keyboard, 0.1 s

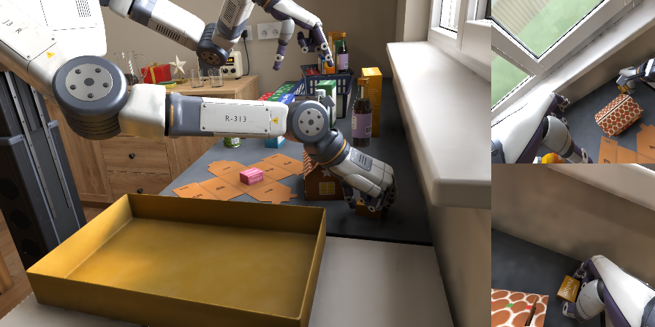R 203 348 598, 12 95 28, 92 0 -40, 27, tips 15 17 124, 14 73 125, 6 45 63, -10 42 57, -22 41 51. L 118 106 818, 0 100 0, -97 0 23, 72, tips 15 12 123, 15 -105 124, 6 -44 74, -10 -40 67, -21 -39 59. Base. Camera 369, -3 38 93, 100 9 0

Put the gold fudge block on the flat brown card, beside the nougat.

R> r14 x15 L> x1
